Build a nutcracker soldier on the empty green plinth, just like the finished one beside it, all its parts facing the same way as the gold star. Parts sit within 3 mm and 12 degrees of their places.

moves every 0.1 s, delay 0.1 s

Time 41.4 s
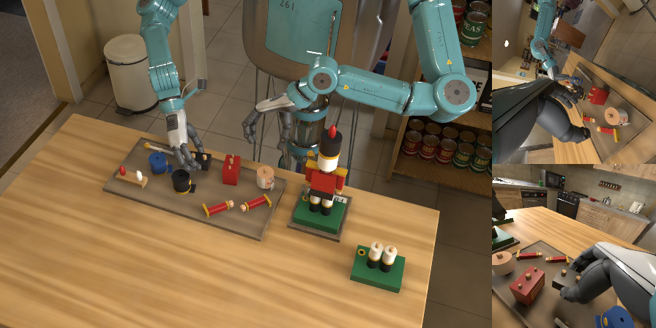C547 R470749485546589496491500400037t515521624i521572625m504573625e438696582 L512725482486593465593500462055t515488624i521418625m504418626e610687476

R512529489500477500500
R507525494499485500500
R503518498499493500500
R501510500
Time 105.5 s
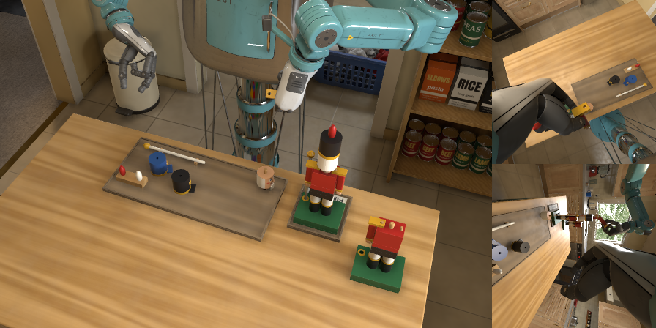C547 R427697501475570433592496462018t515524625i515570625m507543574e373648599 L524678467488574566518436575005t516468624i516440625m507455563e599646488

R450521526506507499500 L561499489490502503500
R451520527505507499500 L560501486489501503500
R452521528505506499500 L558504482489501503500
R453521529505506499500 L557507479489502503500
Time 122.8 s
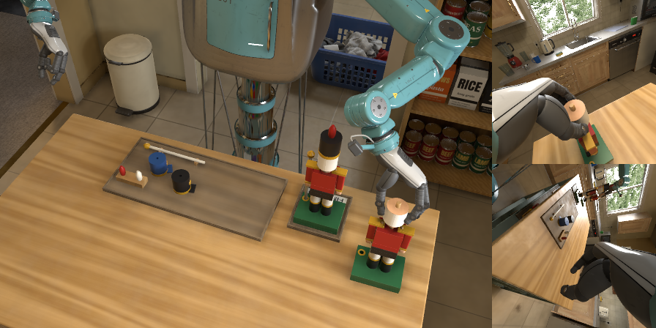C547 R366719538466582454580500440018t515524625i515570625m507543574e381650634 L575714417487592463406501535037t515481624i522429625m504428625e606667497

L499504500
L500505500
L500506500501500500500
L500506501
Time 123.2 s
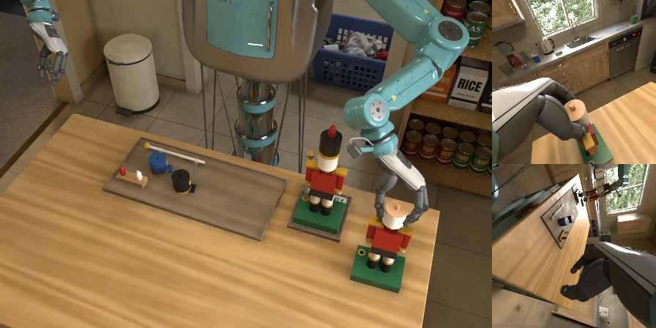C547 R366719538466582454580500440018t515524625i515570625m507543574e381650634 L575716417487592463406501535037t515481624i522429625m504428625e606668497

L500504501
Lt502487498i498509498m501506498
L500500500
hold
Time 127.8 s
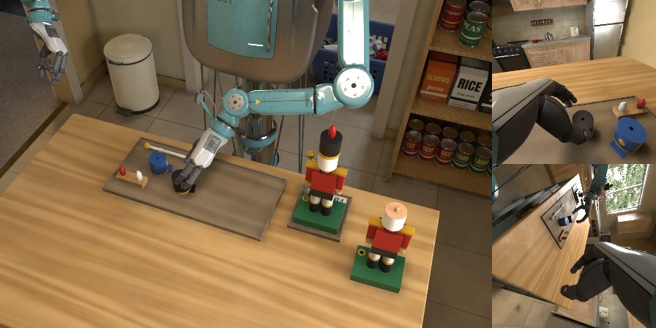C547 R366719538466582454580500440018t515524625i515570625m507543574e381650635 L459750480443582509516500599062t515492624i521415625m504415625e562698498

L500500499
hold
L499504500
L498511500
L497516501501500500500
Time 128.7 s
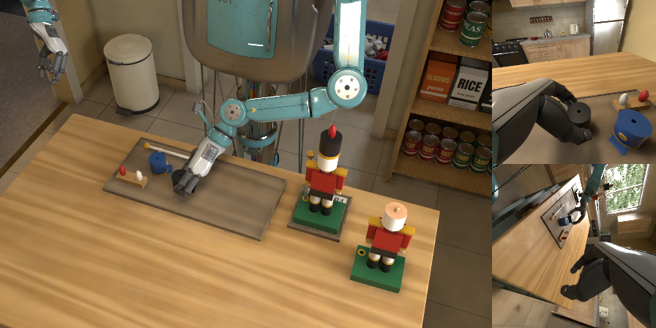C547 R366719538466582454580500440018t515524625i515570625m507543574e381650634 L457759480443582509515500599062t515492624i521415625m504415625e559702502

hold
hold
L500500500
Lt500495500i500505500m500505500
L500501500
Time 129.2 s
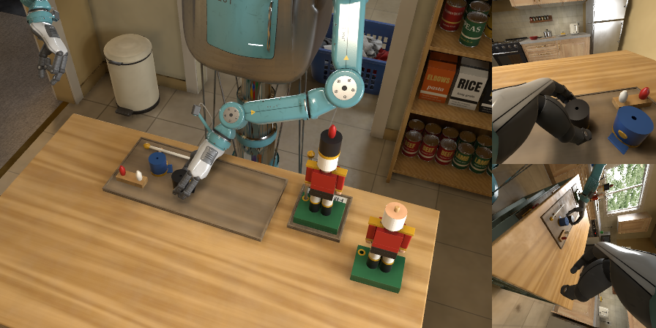C547 R366719538466582454580500440018t515524625i515570625m507543574e381650634 L457760480443582509515500599060t515491624i521416625m504416625e558702502

Lt500495500i500505500m500505500
Lt500496500i500505500m500505500
Lt500496500i500505500m500505500
Lt500496500i500505500m500505500
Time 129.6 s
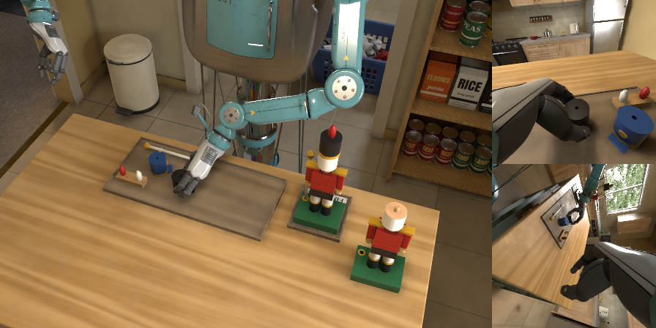C547 R366719538466582454580500440018t515524625i515570625m507543574e381650634 L457760480443582509515500599048t516485624i521422625m504423625e558702502

Lt500496500i500505500m500505500
Lt500496500i500505500m500505500
Lt500498500i500501500m500501500
Lt500493499i500503499m500501499
Lt500487498i500506499m500502499
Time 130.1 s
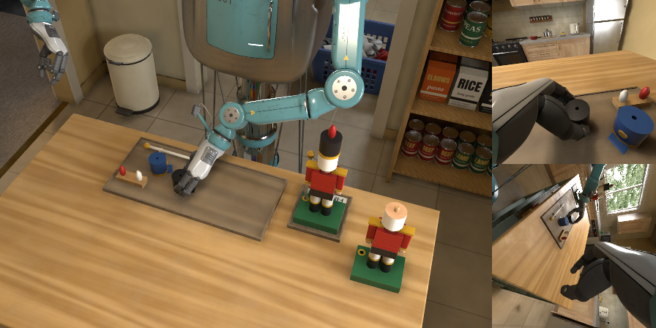C547 R366719538466582454580500440018t515524625i515570625m507543574e381650634 L457760480443582509515500599043t516484625i521426625m504426626e558702502

Lt501486498i500508499m500504499
Lt501486498i500509499m500506499
hold
Li500509498
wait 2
L500490499e502494493
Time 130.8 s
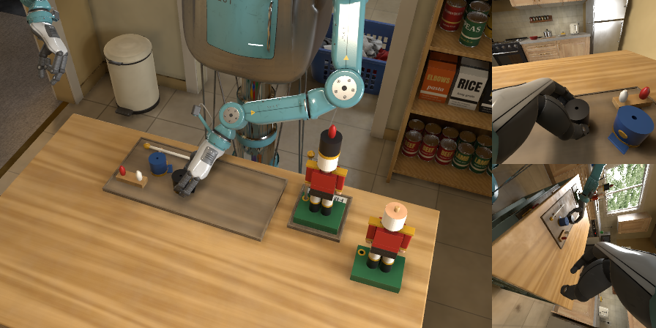C547 R366719538466582454580500440018t515524625i515570625m507543574e381650634 L457760480443582509515500599041t515482624i521427625m504426625e558702502

L503478496500499500500e505490489
L510466488500495500500e512487488
L519458480500491500500e516485487
L525456475500488500500e519484487
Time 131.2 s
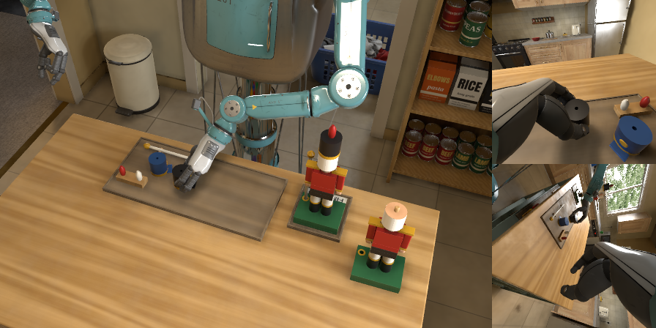C547 R366719538466582454580500440018t515524625i515570625m507543574e381650634 L460750477443582506510500599041t515482624i521427625m504426625e563697497

L529459472500487500500e520484488
L533462470500486500500e521484490
L535464470500485500500e521484492
L537466470500484500500e520484493
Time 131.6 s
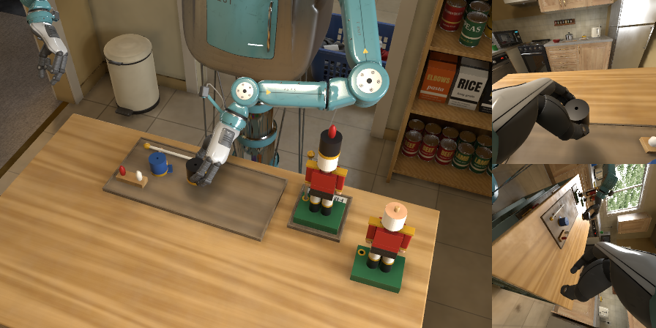C547 R366719538466582454580499440018t515524625i515570625m507543574e381650635 L473732464443582495490500600041t515482624i521427625m504426625e572690493

L538468471500483500500e519485494
L540469471500483500500e519485495
L541470472500483500500e519484496
L542471473500483500500
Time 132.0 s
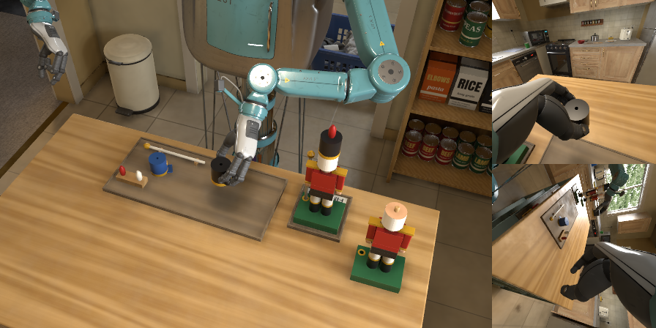C547 R366719538466582454580499440018t515524625i515570625m507543574e381651635 L490718451446582481466500594041t515482624i521427625m504426625e581683491

L543472473500483499500
L545474474500482499500
L546476475500482500500e518484500
L547477476500482500500e519483501
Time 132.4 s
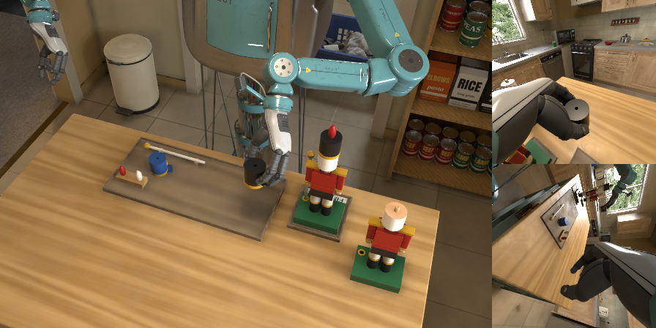C547 R366719538466582454580499440018t515524625i515570625m507543574e381651635 L509706439453582467443500582041t515482624i521427625m504426625e589677490

L549478477499482500500e518486503
L550480479499483500500e518486504
L551482480500483500500e518486505
L552484481500483500500t502486498e518486506
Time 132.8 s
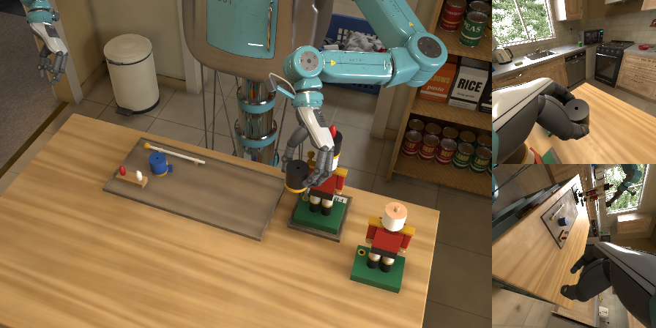C547 R366719538466582454580500440018t515524625i515570625m507543574e381650634 L531697429463581456423500564041t515482624i521427625m504426625e597671492

L553487482500484500500e518487507
L554491484500485499500e519488509
L555495486500486499500
L553500489499487500500
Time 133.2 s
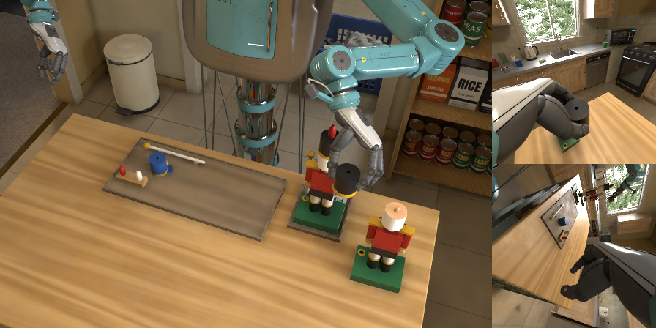C547 R366719538466582454580500440018t515524625i515570625m507543574e381650634 L555692421474582448411500545041t516482625i521427625m504426625e605665496

L548506492499489500500
L536512495500491500500
L523517497500494500500
L512516499
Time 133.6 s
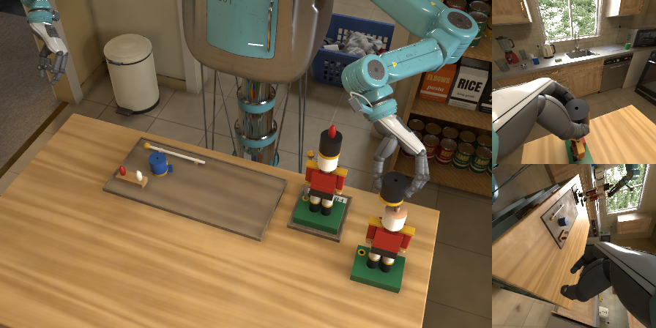C547 R366719538466582454580500440018t515524625i515570625m507543574e381650634 L573696417482581445405500531041t516482625i521427625m504426625e611664501

L505513500
L501508500
hold
hold
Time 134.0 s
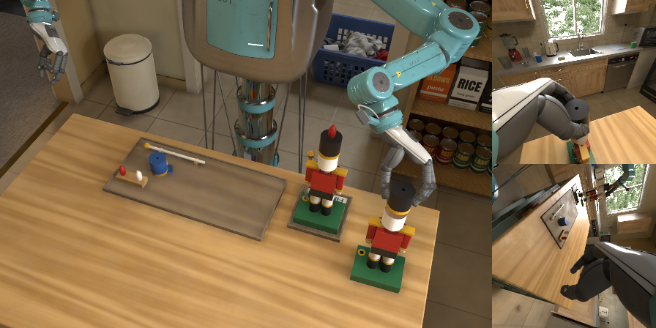C547 R366719538466582454580500440018t515524625i515570625m507543574e381650634 L575700417483581444404500529041t516482625i521427625m504426625e612665502

hold
L500500501501500499500
L500499501502499499500
L499499500502499500500
L499499499502500500500
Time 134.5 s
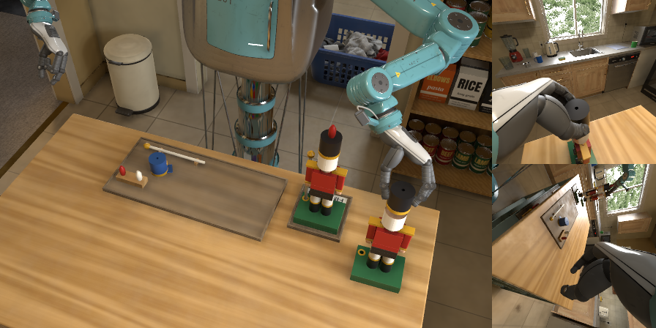C547 R366719538466582454580500440018t515524625i515570625m507543574e381650634 L575700417484582446404500529041t516482625i521427625m504426625e611665501

L500500500502500500500
L500502500
L500503500
L500503500
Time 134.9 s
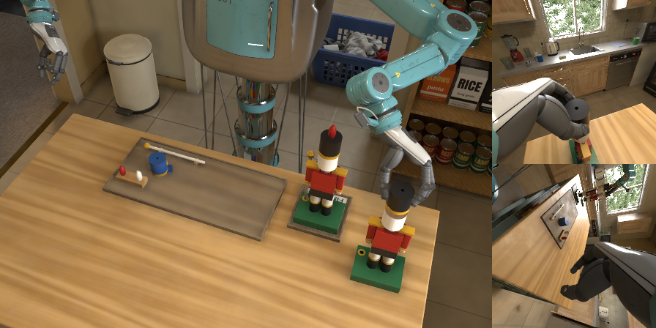C547 R366719538466582454580500440018t515524625i515570625m507543574e381650634 L575701417484583447404500529041t516482625i521427625m504426625e610665500

L500502500
L500503500
L500504500
L500504500
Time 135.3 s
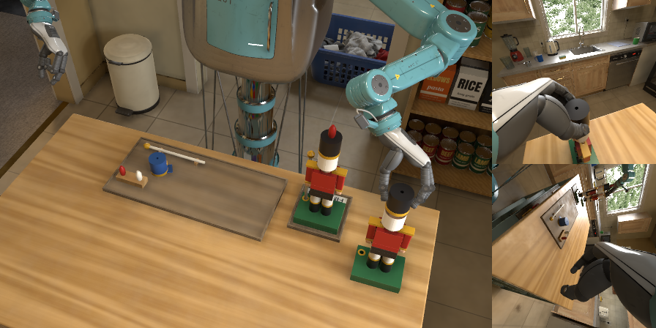C547 R366719538466582454580500440018t515524625i515570625m507543574e381650634 L575702417484583447404500529041t516482625i521427625m504426625e610666501

L500504500
L500505500
hold
hold
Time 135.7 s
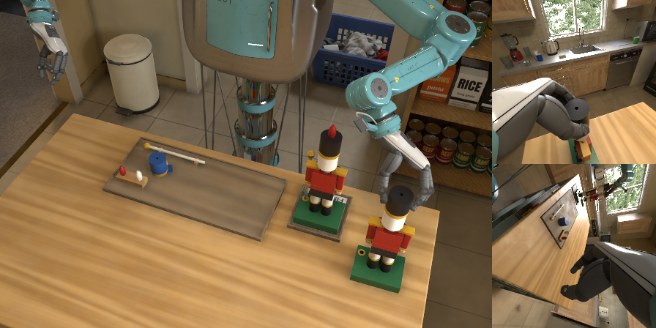C547 R366719538466582454580500440018t515524625i515570625m507543574e381650634 L575704417484583447404500529041t516482625i521427625m504426625e610666501

L500500501
hold
L500500500
Lt500491499i499506499m500504499
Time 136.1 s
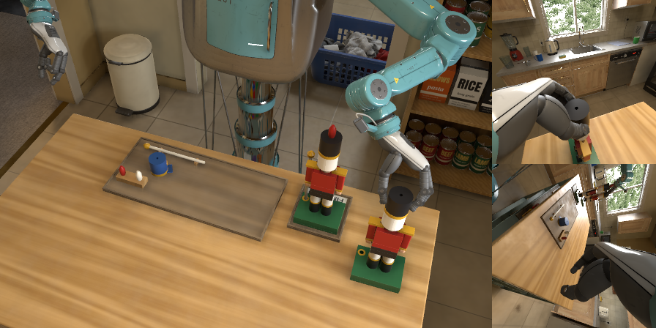C547 R366719538466582454580500440018t515524625i515570625m507543574e381650634 L575704417484583447404500529041t516482625i521427625m504426625e610666501

Lt500498500i500501500m500501500
L500500500t500501500i500499500m500499500
Lt500501500i500498500m500498500
Lt500502500i500498500m500498500
Lt500502500i500498500m500497500
Lt500506500i500493500m500493500
Li500493500m500493500
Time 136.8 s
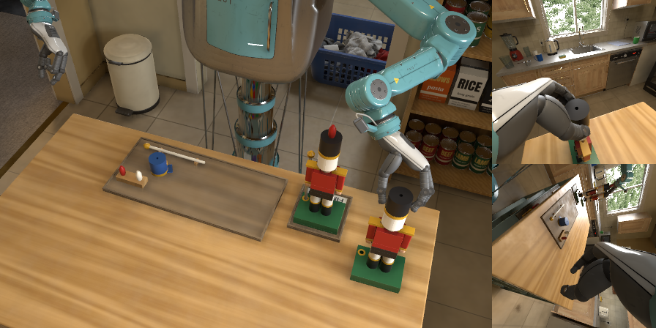C547 R366719538466582454580500440018t515524625i515570625m507543574e381650634 L575704417484583447404500529050t516487625i521422625m504422626e610666501

hold
Lt499501500
L500498501
L501491503
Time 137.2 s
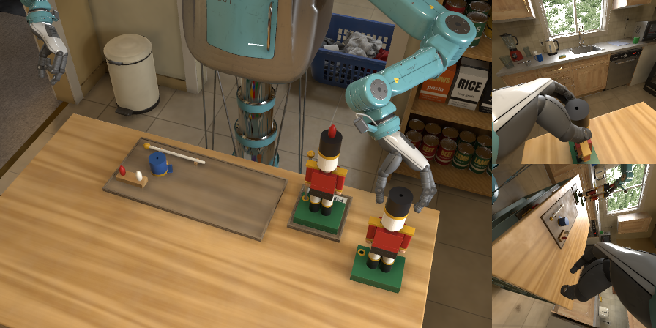C547 R366719538466582454580500440018t515524625i515570625m507543574e381650634 L575704417484583447404500529058t515490625i521417625m504417626e610666501

L502483505
L502476506
L502470507e506485501
L502467507
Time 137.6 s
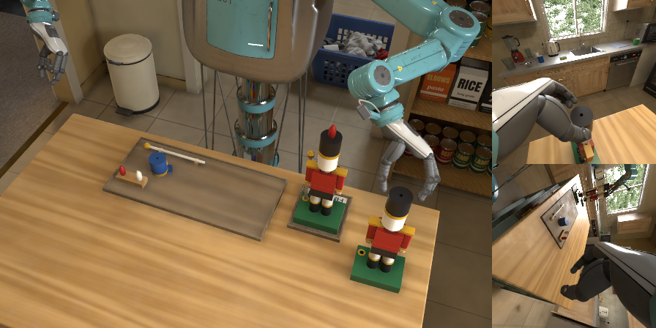C547 R366719538466582454580500440018t515524625i515570625m507543574e381650634 L576694420484583447404500529058t515490625i521417625m504417626e613662501

L502467506
L501474504
L501482502
L501492501
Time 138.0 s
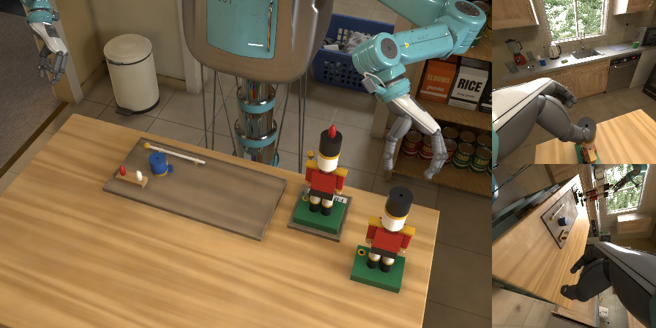C547 R366719538466582454580500440018t515524625i515570625m507543574e381650635 L577683422484583447404500529058t515490625i521417625m504417626e613658501

hold
L500500500
hold
Li500499500
Lt500503500i499495501m500507498
Lt500511501i497487501m500526485
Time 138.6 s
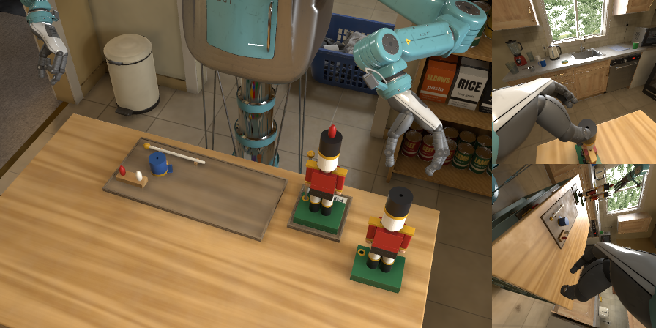C547 R366719538466582454580500440018t515524625i515570625m507543574e381650635 L577682422484583447404500529059t515490625i521416626m504418625e613658501

Lt500518499i495482499m501536467
Lt500518498i495484497m502528458
Lm502514465
Li499495499
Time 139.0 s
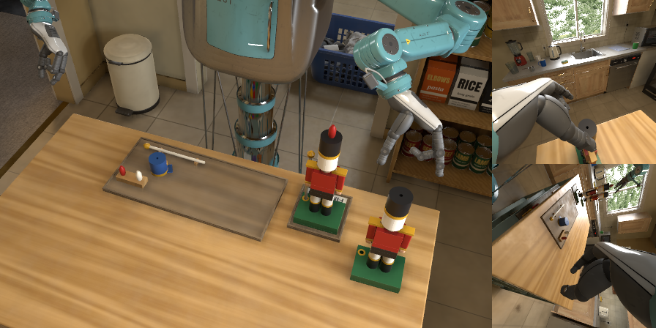C547 R366719538466582454580500440018t515524625i515570625m507543574e381650635 L577682422484583447404500529070t515510624i515396624m506455582e613658501

Lm500501492
Lm500501497
hold
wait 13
L490503504501502499500t501495501i500511502
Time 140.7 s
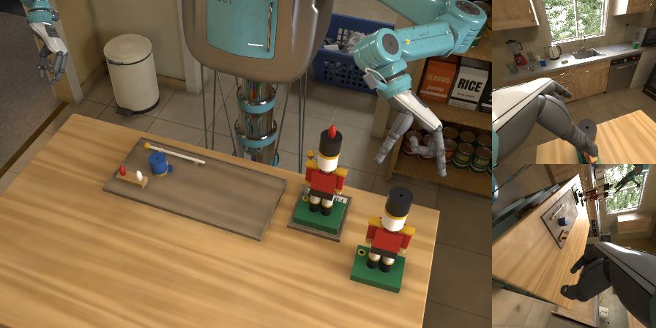C547 R366719538466582454580500440018t515524625i515570625m507543574e381650635 L577682422484583447404500529072t515512623i515394624m506457574e613658501

L478507509502506499500t501490501i500517502
L465512515505513498500t500487501i500516501
L455516519508520496500t500487500i500512500
L449518520510525494500t500488500i500511500
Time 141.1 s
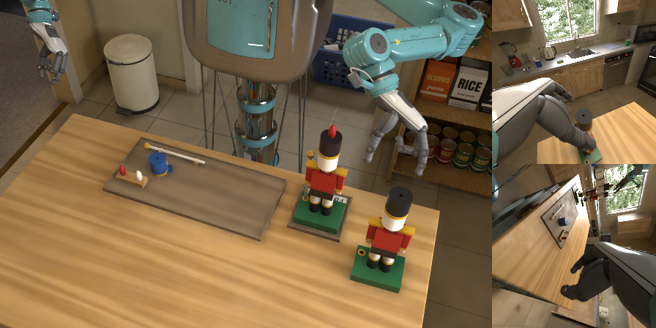C547 R366719538466582454580500440018t515524625i515570625m507543574e381650635 L565686427479586454409500542052t515500625i515411625m506457574e610661499

L448519519510527494500t500488500i500512500
L449518518509528493500t500487500i500512500e484507489
L451518518508528492500t500489500i500510500e482506488
L452518518507528491500t500490500i500505500
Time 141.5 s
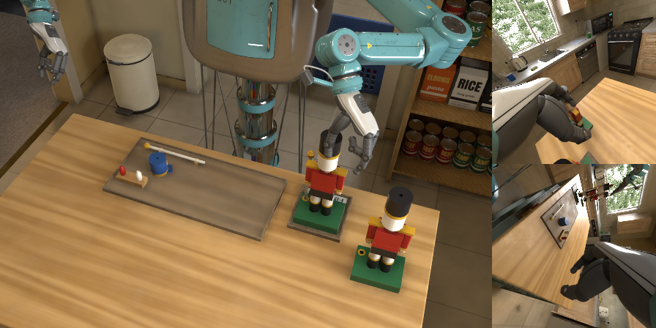C547 R366719538466582454580500440018t515524625i515570625m507543574e381650634 L543695436475594477433501574030t515486625i515425626m506457574e603665494

L453519517506528490500t500502500
L455518517505528490500t500498499i500506499m500500499
L456518516504528490500t500499500i500502500m500500501
L456518517503528489500t500495500m500500501
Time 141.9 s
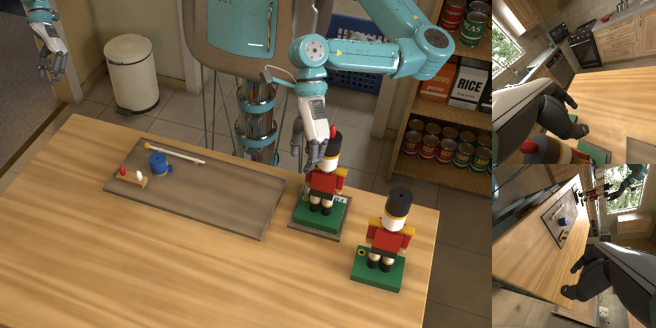C547 R366719538466582454580500440018t515524625i515570625m507543574e381650634 L524703444483598494469501595023t515481624i516431625m506457573e592669489

L457518517502528488500t500496500e471505489
L457517518500528488500t500496499i500504499m500500499e471503490
L457517518499527489500t500498500i499500500m500499500e470504491
L458517519498527489500
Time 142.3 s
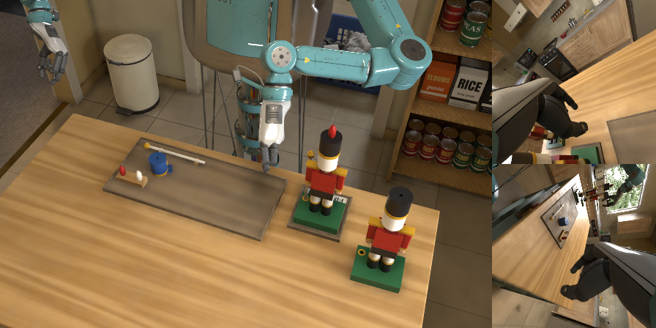C547 R366719538466582454580500440018t515524625i515570625m507543574e381650634 L505711452500600499511501599017t516476624i516432625m506457574e579672485

L458517519497528489500
L458517520496528490500i500499500
L459517520495528490500
L459517521493528491500
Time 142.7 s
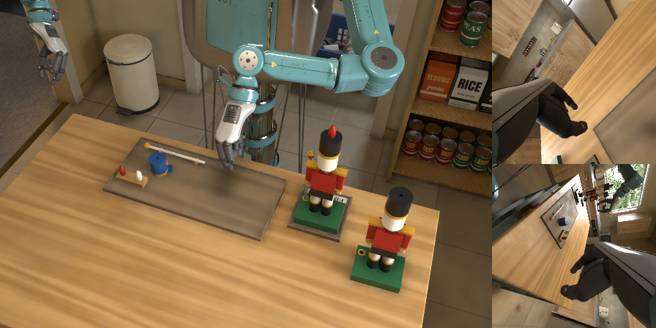C547 R366719538466582454580500440018t515524625i515570625m507543574e381650635 L488718460515598491550500586018t516476624i515430625m506456574e565674483

L459517521492528492500e469501500
L459517522492528492500e469500501
L459517522491527493500e469502503
L458518523490527495500e470504505
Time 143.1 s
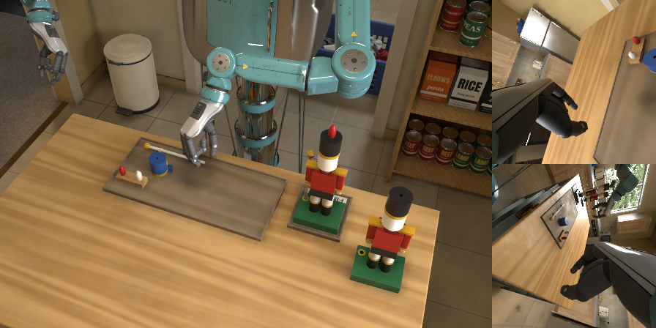C547 R366719538466582454580500440018t515524625i515570625m507543574e381650634 L470725469520594472581500558018t516476624i515430625m506456574e551675484

L457518523489528496500
L457518524489528497500
L457519525489528498500
L455521525489528499500
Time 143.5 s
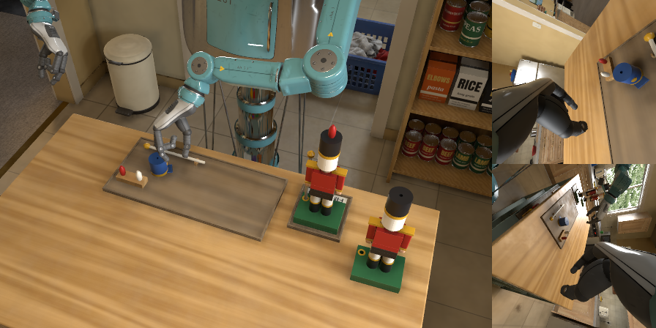C547 R366719538466582454580500440018t515524625i515570625m507543574e381651635 L451733478509586451598501520018t516476624i515430625m506456574e538677488

L454521525489528500500e468505515
L453521525489527501500e469505517
L455521523490525502500e473515523
L463519518493519502500e482523525
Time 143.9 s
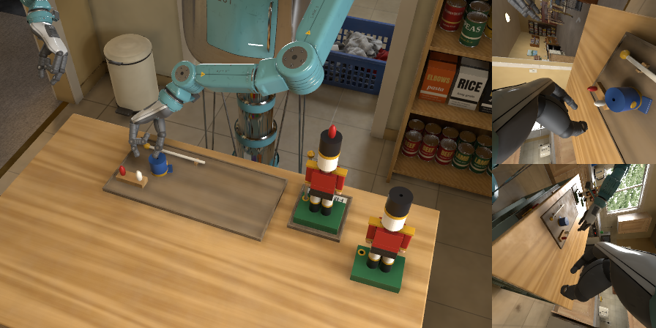C547 R366719538466582454580500440018t515524625i515570625m507543574e381650635 L430742488487577437598500480018t516476624i515430625m506456574e525681496

L472515513495513503500e488522523
L482512508497507502500e491516518
L489508504499503501500e493510513
L494504501e497505507
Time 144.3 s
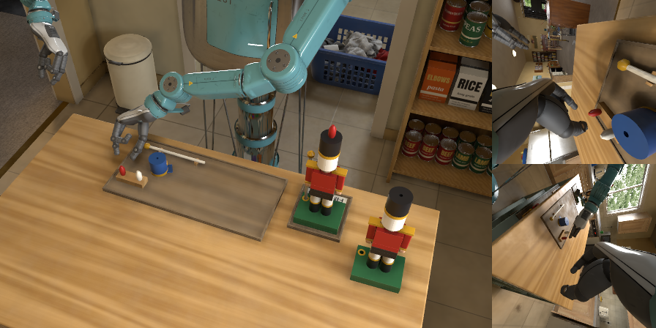C547 R366719538466582454580500440018t515524625i515570625m507543574e381650634 L419748494474572435593501463018t516476624i515430625m506456574e520688504

hold
hold
hold
hold
L500508498e501506505
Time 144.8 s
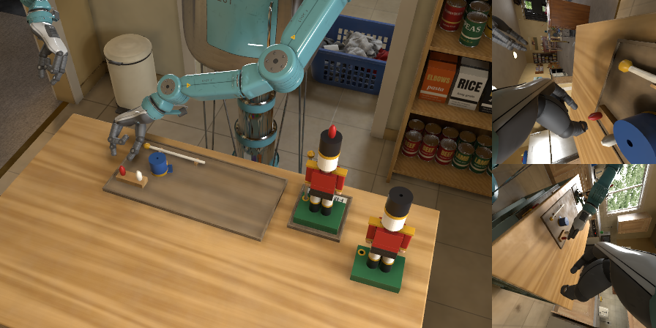C547 R366719538466582454580500440018t515524625i515570625m507543574e381651635 L418748494473572436593501463018t516476624i515430625m506456574e520688504

L500515495e500511510
L499517494e498510511
L498515494e496506510
L498515495
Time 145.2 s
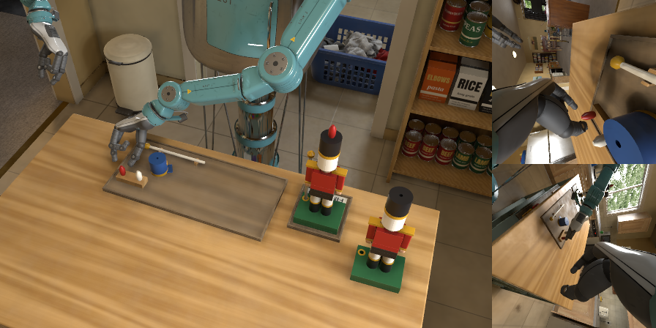C547 R366719538466582454580500440018t515524625i515570625m507543574e381651635 L418754492474572436593501463018t516476624i515430625m506456574e519692509

L498512495
L499507498
hold
hold
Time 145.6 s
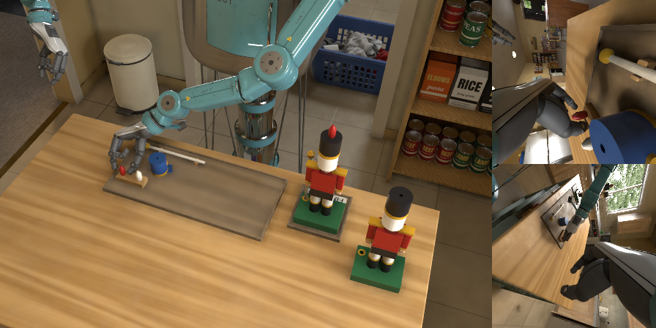C547 R366719538466582454580500440018t515524625i515570625m507543574e381651635 L417758490473572436593501463018t516476624i515430625m506456574e517693511

L500500499t500497500i500503500
Lt500495500i500505500
L500501500i500505500
Lt499496500i500505500
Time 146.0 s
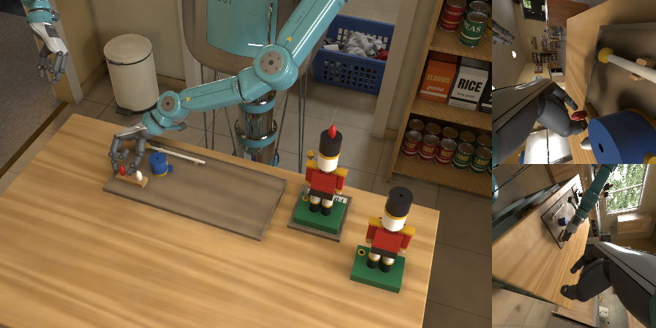C547 R366719538466582454580500440018t515524625i515570625m507543574e381651635 L417758490473572436593501463013t516472624i515434626m506456574e517693511

L500500500t499496500i500505500
Lt499496500i500505500
Lt500496500i500506500
Lt500496500i501506500
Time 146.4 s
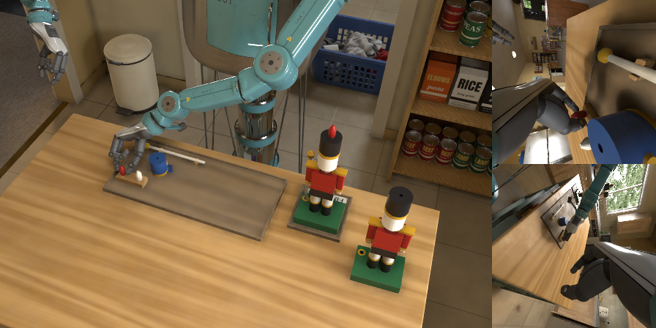C547 R366719538466582454580500440018t515524625i515570625m507543574e381651635 L417758490473572436593501463006t515468624i515439626m506456574e517693511

Lt500499499i500502499
Lt501495498i501505498m500501498
Lt501493498i501506498m500500497
Li501506498
